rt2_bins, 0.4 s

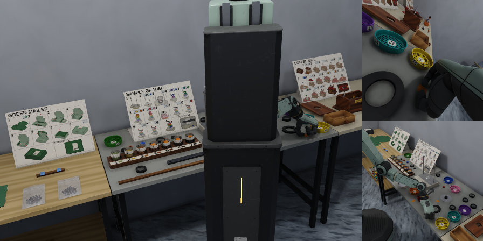R 616 -418 -3, 1 -3 -100, 23 -97 3, 5, tips 22 38 128, 24 70 130, 8 53 83, -14 49 74. Base. Camera -1177 72 957, 90 11 -42, 9 -99 -6

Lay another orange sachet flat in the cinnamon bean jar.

0 127 135 157 128 129 143 246 129 127 128 128 128 128 128 128 130 128 128 129 128 128 128
